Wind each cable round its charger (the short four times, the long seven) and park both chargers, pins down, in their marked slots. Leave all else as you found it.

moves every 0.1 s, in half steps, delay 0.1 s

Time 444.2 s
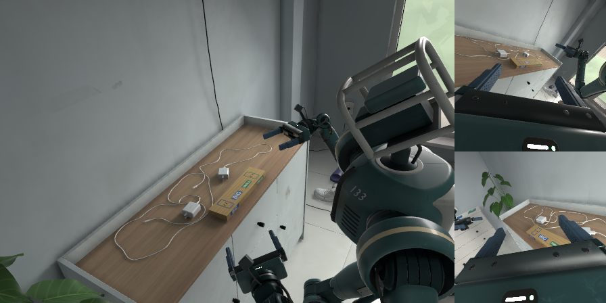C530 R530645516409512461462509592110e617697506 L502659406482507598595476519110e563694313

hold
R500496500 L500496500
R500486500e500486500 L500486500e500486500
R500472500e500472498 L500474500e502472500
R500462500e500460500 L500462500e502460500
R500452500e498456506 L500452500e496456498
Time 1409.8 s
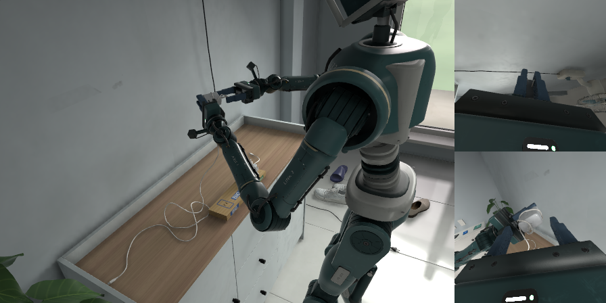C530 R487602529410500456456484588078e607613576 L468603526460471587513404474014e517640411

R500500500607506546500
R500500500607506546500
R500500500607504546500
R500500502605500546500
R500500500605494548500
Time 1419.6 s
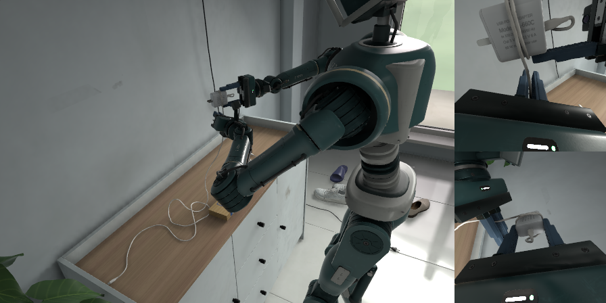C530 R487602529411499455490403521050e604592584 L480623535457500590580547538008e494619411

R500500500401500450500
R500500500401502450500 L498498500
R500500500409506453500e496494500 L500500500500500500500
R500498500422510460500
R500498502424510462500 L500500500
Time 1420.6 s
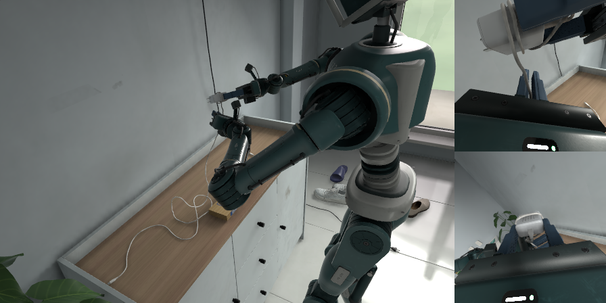C530 R487602529409502459468559574050e605596583 L480623535457500590578550537008e493618411

R500498500397494456500
R500498498399494454500
R500500498399498452500
R500500500401500450500 L500500500502500496500
R500500500401500450500 L500500500504500494500
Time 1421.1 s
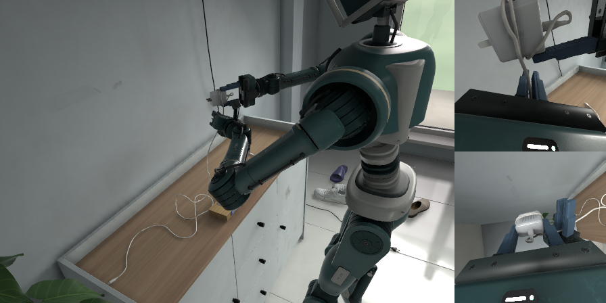C530 R487602529411499455505599488050e606601581 L480623535457500590579549537008e493618411

R500500500401500450500 L502500500504500494500
R500500500399498450500 L502500500504500494500
R500498500399498448500 L500498500504500494500
R500500500399500448500 L500500500502500494500
R502500500401500450500 L500500500
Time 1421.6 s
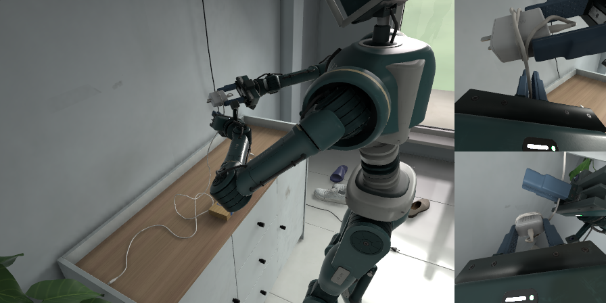C530 R486602529411500455540546421050e605600581 L480623535457500590581543539008e494619410

R502500500401500450500
R500498500401500450500
R500498498399500450500
R500500498399500450500
R500500500399498450500
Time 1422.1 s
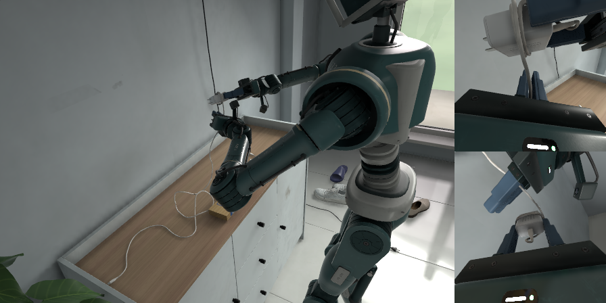C530 R487602529411499455538445426050e606599582 L480623535457500590582543539008e494619411

R500498500399498448500
R500500502399500448500
R500500500399500448500 L498500500
R500500500399500450500e496488502
R500500500399500450500 L496500498
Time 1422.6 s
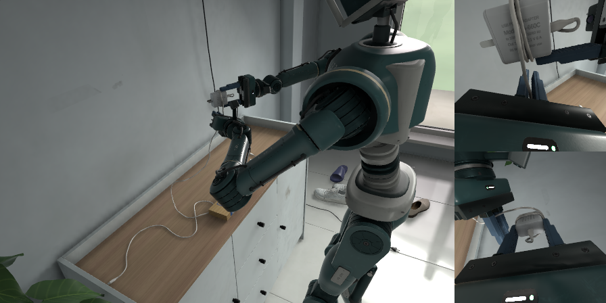C530 R487602529411499455492402517050e605595583 L480623535457500590582543539008e494619411

R500500498399500448500
R500498500401500448500 L498500498
R500498500407502451500
R500500502428502464500e498492502
R500500500451502477500 L500500500502500500522
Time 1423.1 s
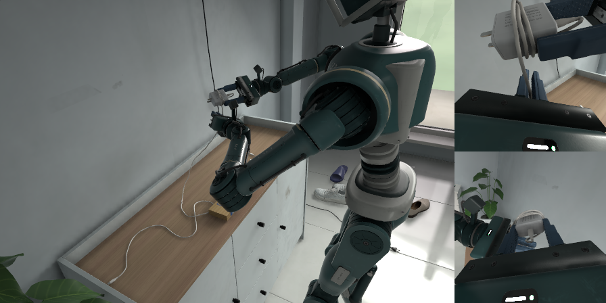C530 R487602529410500456459460582050e603590584 L479623535457500590582543539008e494619410

R500500500477502489500
hold
R500498500500500500500
L500500500
hold
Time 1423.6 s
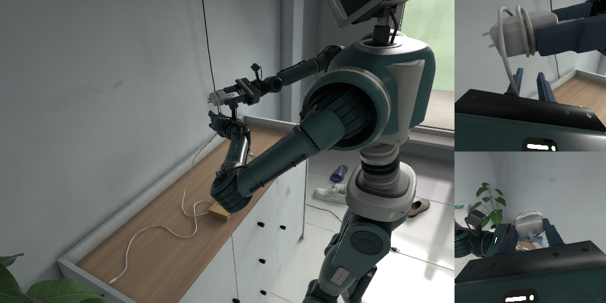C530 R487602529410500456458471586050e604591584 L479623535457499590582542539030e494619410

L504498492500500496514
L512498471505500486500
L523496445513500475500
L535496418518502463500
L541492406523502453500
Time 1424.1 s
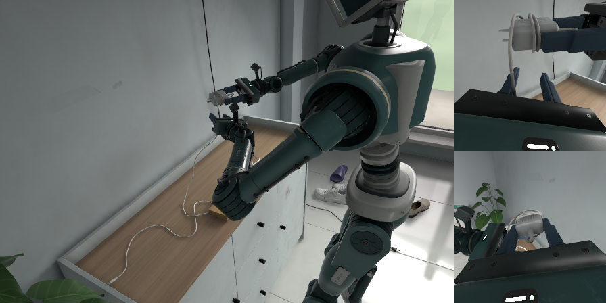C530 R486602529410500456458471586050e603591584 L483622526457500590587528541044e495620404

L533486418535506438500
L523480441544510425500
L504476470551514419500
L491474490555514419500
L484476499555516417500
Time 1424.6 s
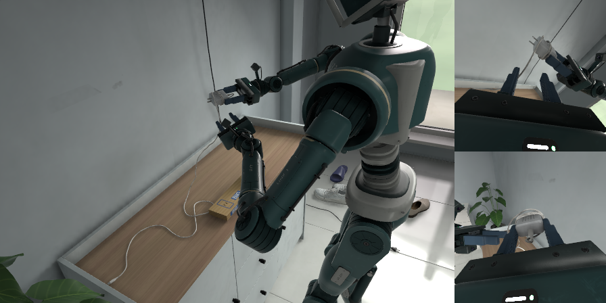C530 R487602529410500456458471586050e603591584 L488618510462492592584455530044e508627384

L484474499555516417500
L484474497555514417500
L482474501552514423500
L477474515543512437500
L474476530531508454500
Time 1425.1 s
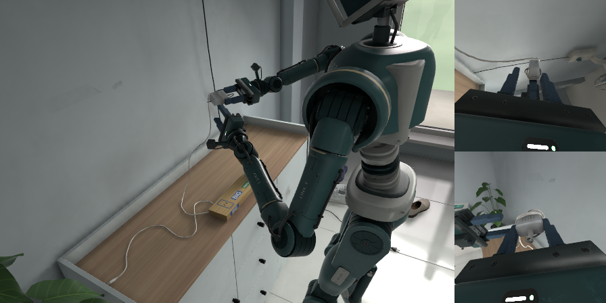C530 R487602529410500456458471586050e603591584 L484610511462474588528405484044e529643392

L478480533517504477500
L486488531
L493494516
hold
hold
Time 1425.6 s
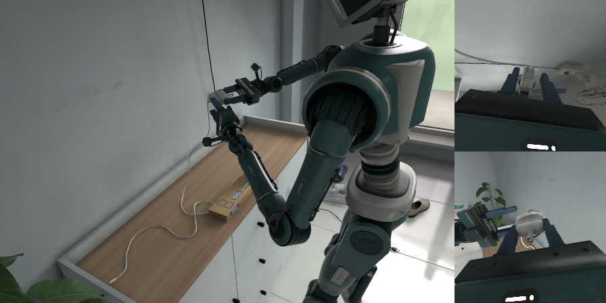C530 R486602529410500456458471586050e604591584 L480607518460470586512405473044e528646403

hold
hold
hold
hold
hold
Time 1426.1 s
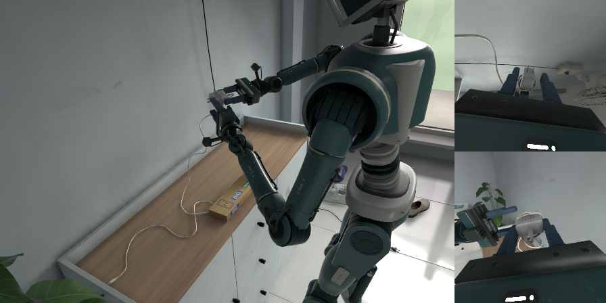C530 R487602529410500456458471586050e604591584 L480607518460470587512404473044e528645403

hold
hold
hold
hold
hold
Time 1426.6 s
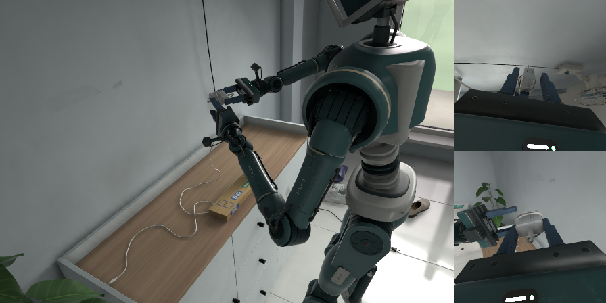C530 R487602529410500456458471586050e603591584 L480607518460471587513404473044e528645403

hold
hold
hold
hold
hold
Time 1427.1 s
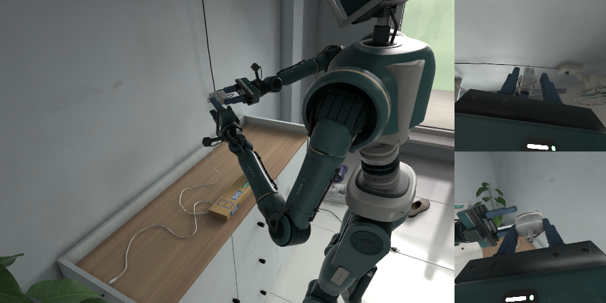C530 R487602529410500456458471586050e603591584 L480607518460471587513404473044e528645403

hold
hold
hold
hold
hold
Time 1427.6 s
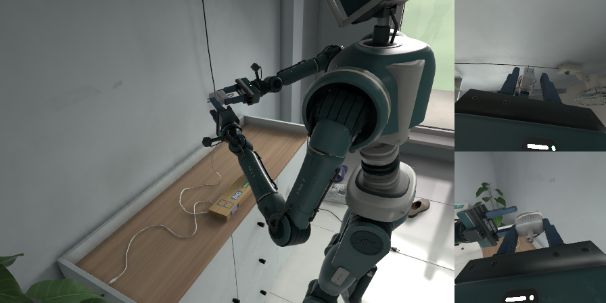C530 R487602529410500456458471586050e603591584 L480607518460471587513404473044e528645403

hold
hold
hold
hold
hold
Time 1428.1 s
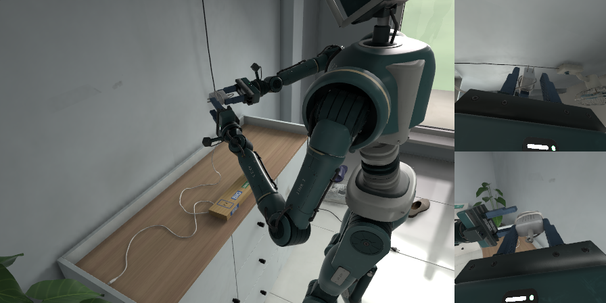C530 R487602529410500456458471586050e603591584 L480607518460470587513404473044e528645403

hold
L493494512500500500483
L486488527
L478484541
L477482547
L482484539
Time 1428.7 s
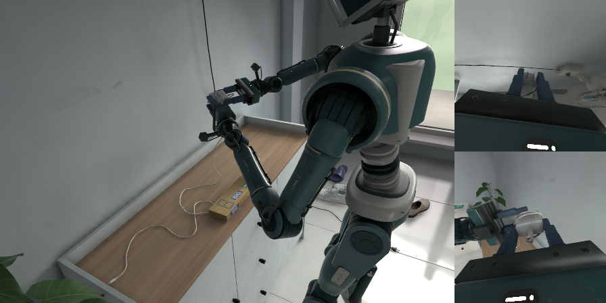C530 R486602529410500456458471586050e603591584 L476604525459470587513404473027e524644408

L489490525
L495496512
hold
L500500500
L500500500500500500474
hold
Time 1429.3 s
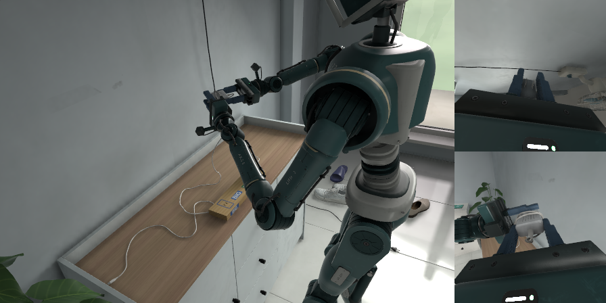C530 R487602529410500457458471586050e604591584 L474602529460471587513404473027e520642414

hold
hold
R500500500
hold
hold
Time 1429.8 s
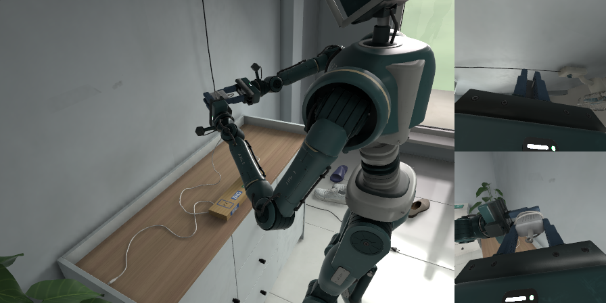C530 R487602529410500456458471586050e604591584 L474602529459471587513404474014e520642414

hold
R500500500500500500514 L500498498
R500500500500500500528 L500498496
hold
hold
hold
